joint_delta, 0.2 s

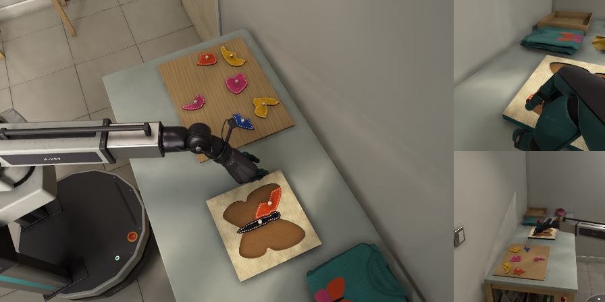R joints 29 89 118 -24 -41 85, 711 -403 69, 63 0 -77, 1 -100 0, 15, tips 15 24 122, 15 71 123, 6 36 86, -8 32 78, -18 32 70. Torso joints 526. Camera 423 -742 1037, 21 41 -89, 86 -52 -3

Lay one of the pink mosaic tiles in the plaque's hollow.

R468501491529510460501t500501500i500500500m500500500r500500499l500500500
